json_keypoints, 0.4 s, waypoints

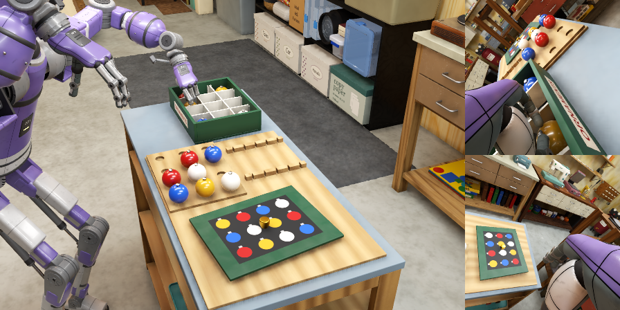R 489 -271 408, 0 0 -100, 100 0 0, 96, tips 15 -12 123, 21 106 124, 4 106 125, -13 107 122. L 404 400 59, 18 10 -98, -60 80 -3, 6, tips 17 -31 106, 18 -60 108, 7 -44 65, -10 -42 58. Base. Camera 1016 -1058 825, -26 81 -53, 96 29 -2
{"right": {"points": [489.2, -271.6, 527.6, 431.4, -271.4, 407.6, 547.4, -271.3, 407.7], "thumb": [15.0, -12.0, 123.1], "index": [21.1, 105.6, 124.2], "middle": [4.0, 106.3, 125.3], "ring": [-12.5, 106.7, 121.6]}, "left": {"points": [382.8, 388.1, 176.9, 396.6, 410.0, 59.0, 412.0, 389.2, 59.8], "thumb": [17.4, -31.4, 106.3], "index": [18.1, -60.1, 107.9], "middle": [6.6, -44.5, 65.1], "ring": [-10.2, -42.1, 57.8]}, "base": [0.0, 0.0, 0.000]}

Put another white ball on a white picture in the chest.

{"right": {"points": [489.2, -271.0, 528.0, 431.3, -270.9, 408.0, 547.3, -271.0, 408.1]}, "left": {"points": [383.1, 387.0, 196.1, 397.2, 408.6, 78.2, 412.2, 388.5, 79.0], "thumb": [17.4, -31.7, 106.3], "index": [17.6, -61.6, 107.9], "middle": [6.6, -43.7, 73.2], "ring": [-10.2, -40.8, 65.5]}, "base": [-0.4, 0.2, 0.000]}
